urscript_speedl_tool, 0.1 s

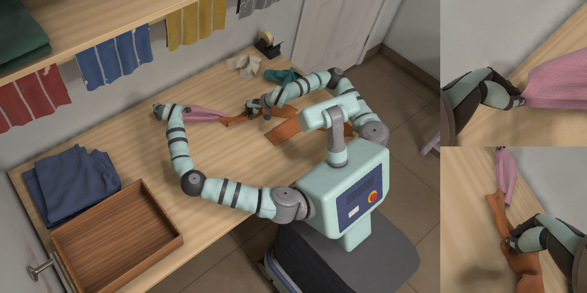R 151 1237 999, -2 100 1, -83 -2 55, 0, tips 19 44 101, 20 55 108, 4 31 99. L -231 1214 968, -9 99 14, 65 17 -74, 0, tips 16 -31 105, 18 -40 105, 4 -35 104. Base. Camera 2052, 1 83 56, 100 -2 0

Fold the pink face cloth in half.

speedl(in_tool([0.000, 0.000, 0.000, 0.00, 0.00, 0.00]), a=5) # right
rq_move(255) # right
set_thumb([0.000, 0.000, 0.000]) # right
set_index([0.000, 0.000, 0.000]) # right
set_middle([0.000, 0.000, 0.000]) # right
speedl(in_tool([-0.020, -0.015, 0.002, 0.00, 0.00, 0.00]), a=5) # left
rq_move(255) # left
set_thumb([0.000, 0.000, 0.000]) # left
set_index([0.000, 0.000, 0.000]) # left
set_middle([0.000, 0.000, 0.000]) # left
set_base([0.000, 0.000, 0.00])
